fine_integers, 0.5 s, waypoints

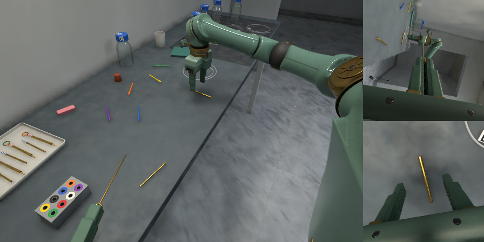R 515 -504 46, -1 0 -100, -39 -92 0, 60. L 597 95 129, 8 -100 -1, 1 -1 100, 2. Camera 403 254 517, 17 -74 -66, -97 -23 0
51532,-50420,4618,30776,-6208,-77,6015,59677,9525,12876,15790,650,554,250

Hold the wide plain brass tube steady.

51586,-50620,2872,30799,-5881,44,6014,59678,9528,12871,15781,649,550,0
